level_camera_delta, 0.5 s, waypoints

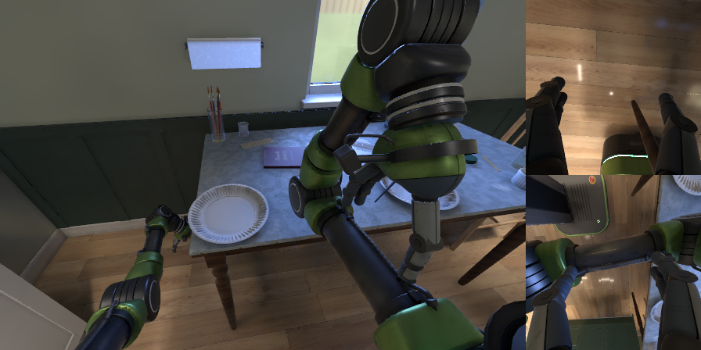R 160 227 182, 0 100 0, -16 0 99, 107, tips 0 -63 149, 12 61 150, -12 61 150. L -328 823 548, -1 100 6, 99 0 16, 126, tips 0 75 145, 12 -74 147, -12 -74 147. Camera 1201, 0 60 80, 100 0 0

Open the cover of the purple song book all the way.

R501499500500500500448t500522500i500468502m500468502 L500500500500500500500
